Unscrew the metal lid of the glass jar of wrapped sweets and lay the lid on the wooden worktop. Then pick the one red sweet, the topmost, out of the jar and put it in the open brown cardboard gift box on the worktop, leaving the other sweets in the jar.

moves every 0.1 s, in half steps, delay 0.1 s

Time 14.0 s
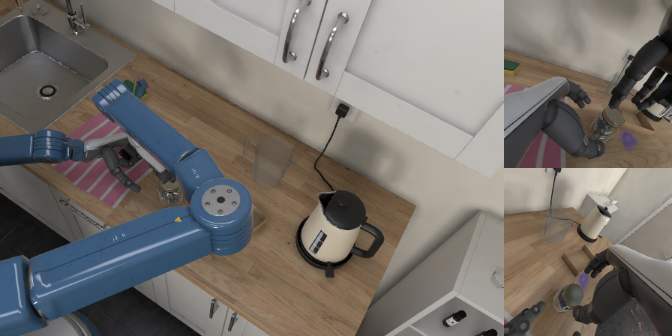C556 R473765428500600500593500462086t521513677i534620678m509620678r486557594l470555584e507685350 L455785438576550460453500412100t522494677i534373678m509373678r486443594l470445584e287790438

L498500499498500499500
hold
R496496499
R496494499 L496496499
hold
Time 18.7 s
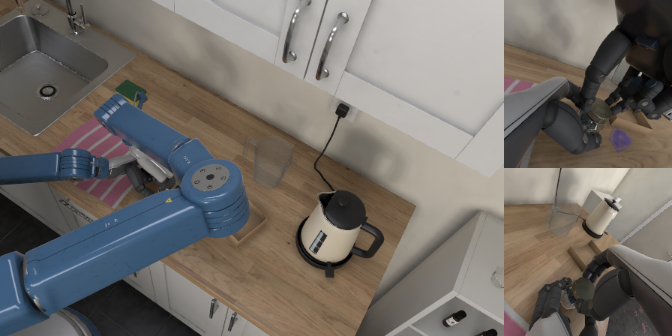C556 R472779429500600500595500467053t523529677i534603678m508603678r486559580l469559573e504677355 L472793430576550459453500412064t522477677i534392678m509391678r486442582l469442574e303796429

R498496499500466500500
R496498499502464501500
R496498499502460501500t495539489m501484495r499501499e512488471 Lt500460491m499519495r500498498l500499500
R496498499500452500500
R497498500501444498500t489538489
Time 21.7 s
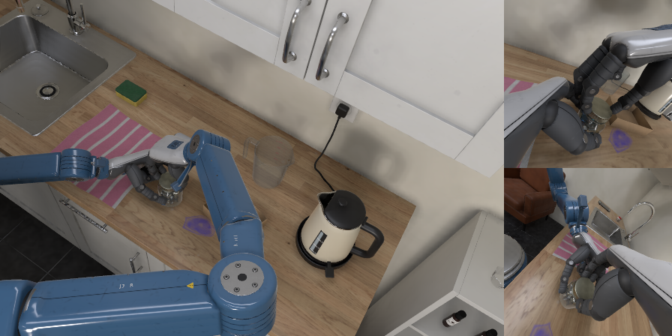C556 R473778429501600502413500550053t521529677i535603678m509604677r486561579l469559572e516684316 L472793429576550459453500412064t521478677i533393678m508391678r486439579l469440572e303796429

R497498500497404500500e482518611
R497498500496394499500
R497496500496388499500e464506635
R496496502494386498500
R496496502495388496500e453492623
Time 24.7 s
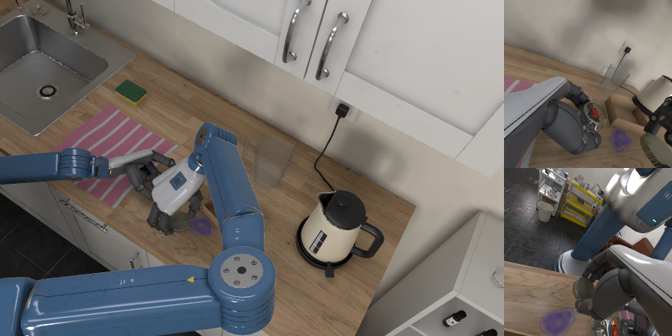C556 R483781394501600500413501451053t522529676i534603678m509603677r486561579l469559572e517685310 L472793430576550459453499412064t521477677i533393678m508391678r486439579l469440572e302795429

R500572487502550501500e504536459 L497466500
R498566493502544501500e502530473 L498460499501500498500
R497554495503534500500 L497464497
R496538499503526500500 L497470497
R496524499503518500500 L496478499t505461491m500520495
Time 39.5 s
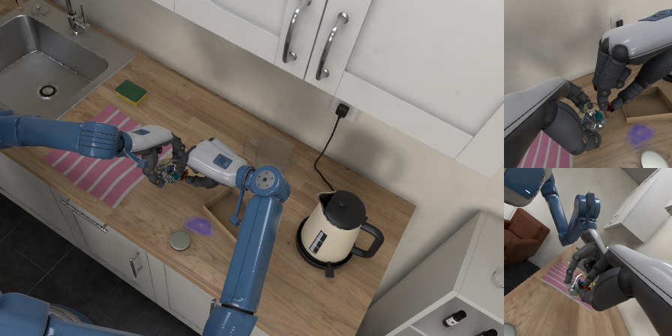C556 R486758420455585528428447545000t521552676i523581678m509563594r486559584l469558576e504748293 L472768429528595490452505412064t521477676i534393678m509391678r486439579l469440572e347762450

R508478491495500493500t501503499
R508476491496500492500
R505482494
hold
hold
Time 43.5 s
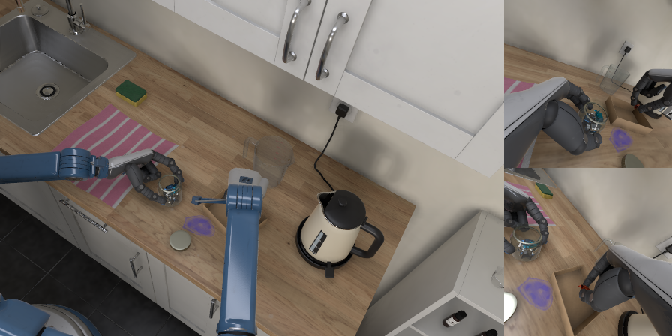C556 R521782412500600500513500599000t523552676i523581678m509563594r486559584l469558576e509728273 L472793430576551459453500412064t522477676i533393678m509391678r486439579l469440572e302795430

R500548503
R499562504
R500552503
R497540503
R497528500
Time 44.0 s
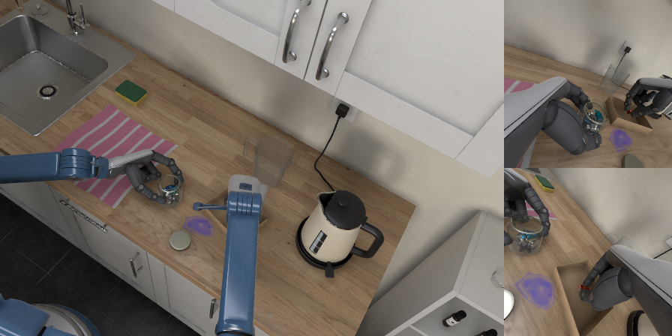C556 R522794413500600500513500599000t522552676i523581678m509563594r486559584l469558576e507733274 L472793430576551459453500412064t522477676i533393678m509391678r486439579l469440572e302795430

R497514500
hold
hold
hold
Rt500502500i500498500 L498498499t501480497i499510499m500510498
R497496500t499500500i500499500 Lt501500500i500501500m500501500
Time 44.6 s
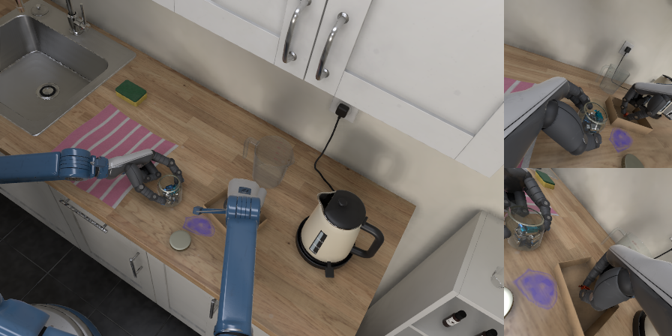C556 R522797413500600500513500599000t522552676i523581678m509563594r486559584l469558576e507734274 L472793430576551459453500412064t522477676i533393678m509391678r486439579l469440572e302795430

R497496503t500499500i500501500 Lt500501500i500499500m500499500
hold
R497496503t501499500i500501500 Lt500499500i500499500m500499500
Rt500498500i499502500 Lt500500499i500499500m500499500
R497492503t500495500i499505500m500500501r500500501 Lt500504500i500495500m500495500r500500501
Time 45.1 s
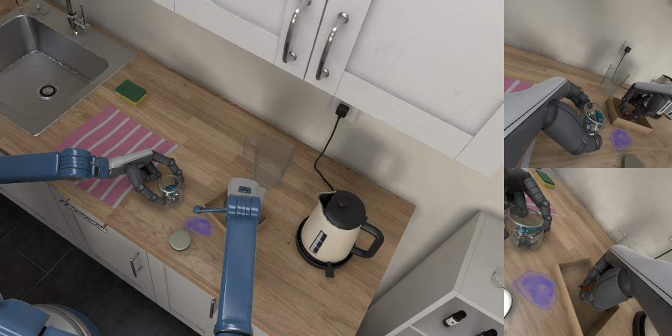C556 R522797414500600500513500599001t522550677i523582678m509563594r486559584l469558576e507734275 L472793429576551459453500412069t522480677i533391678m509389678r486439579l469440572e302795430

R497488503t500491500i499509500m500500503r500498504l500499502 L494498500t500507500i500492500m500491500r500501502l500500504
R499472502m500501505r500498507l500500504 L479494509t500508500i500490500m500490500r500503509l500502505
R497456500m499501505r500499506l500500504 L463488519t500508500i500490500m500490500r500502505l501503508e469490518
R496432499m499500503r500501504l500500504 L444478529i500493500m500494500r500502509l501502504e451484529
R496414499m500500503r500500503 L433470532m500498500r500501507l501500502e443478536
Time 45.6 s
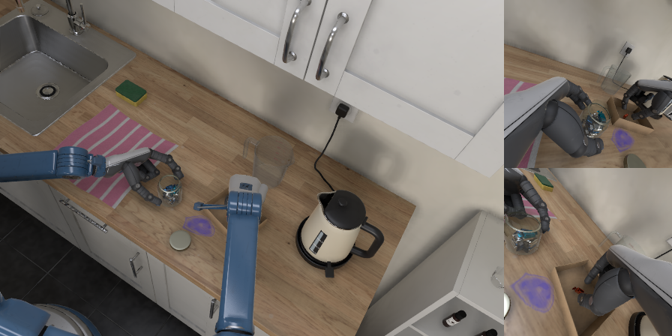C556 R522791415500600500513500599015t522541677i522592678m509564600r486557591l469557580e508732275 L467792432576550460453500412092t522490676i533377678m509376678r486442586l469443579e296794433

R498404499m500500503l501500502 L429462534l501500502e441474539
R498406499l501499502 L436456532e445470540
R498420499m500499502r500500501 L445456527r500500501l500500502e455472538
R497434500m500499502 L458462519l500500502e466474531
R498460499l501499501 L475476511e482482521
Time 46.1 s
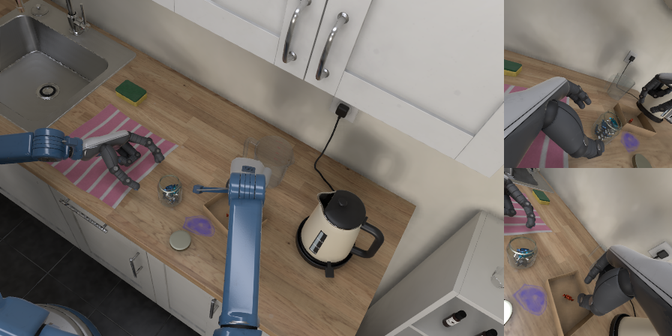C556 R522770414501600500513500599015t522541677i522592678m509563604r486557594l469556584e510726276 L451783440577550460454500411095t522492676i534376678m509375678r486443593l469443582e282788441

Rm500499501 L490488505l501501501e495490512
Ll501501501e503498505
L498498499
hold
hold
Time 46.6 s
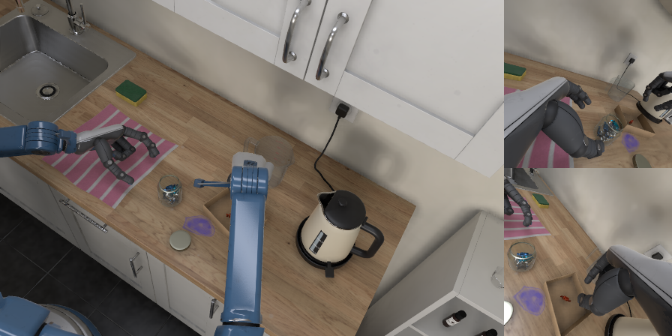C556 R522767414500600500513500599015t522541677i522592678m509562605r486557594l470555584e510725277 L450781441576551459453500412095t522492676i534376678m509375678r486443594l470444584e281787442

R496496502
hold
hold
hold
hold
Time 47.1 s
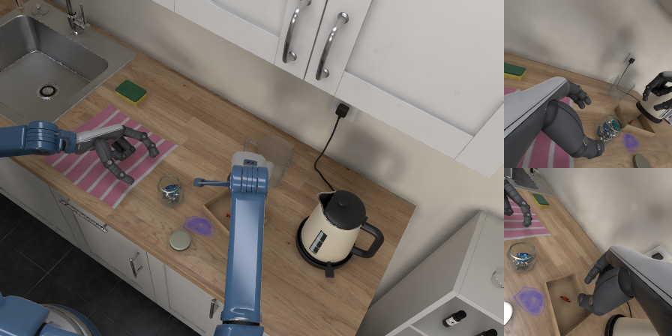C556 R522766415500600500513500599015t522541677i522592678m509562605r486557594l470555584e510726277 L450781441576551459453500412095t522492676i534376678m509375678r486443594l470444584e281787442

hold
hold
hold
hold
hold
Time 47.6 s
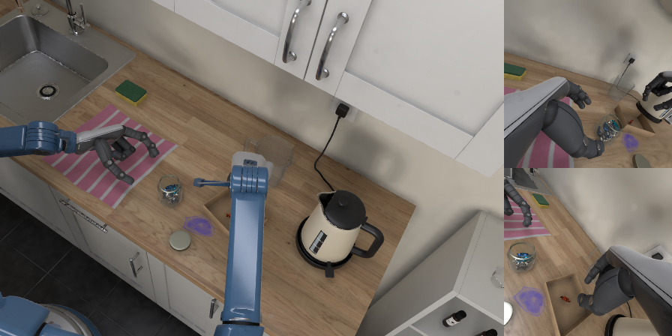C556 R522766415500600500513500599015t522541677i522592678m509562605r486557594l470555584e510726277 L450781441576550459453500412095t522492676i534376678m509375678r486443594l470444584e281787442

hold
hold
hold
hold
hold
hold
hold
hold
hold
hold
hold
hold
hold
hold
hold
hold
hold
hold
hold
hold
hold
hold
hold
hold
hold
hold
hold
Rm499500501
hold
hold
hold
hold
Ri501500500
Rm499500500
hold
hold
hold
Rm499500500
hold
hold
Ri501500500m499500500
Rm498500500
hold
Ri501501500
Ri501501500
Ri501501500m499500499
Ri501501500
Rm498500500
hold
Ri500501500m499500500
Rm499500500
Ri501501500
Rm498500500
hold
hold
Ri500501500m499500500
Rm498500500
Ri501500500
hold
hold
hold
Rm499500500
hold
hold
hold
Rr499500500
hold
hold
hold
hold
hold
hold
hold
hold
hold
hold
hold
hold
Rr499500500
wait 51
Rr500500499
done
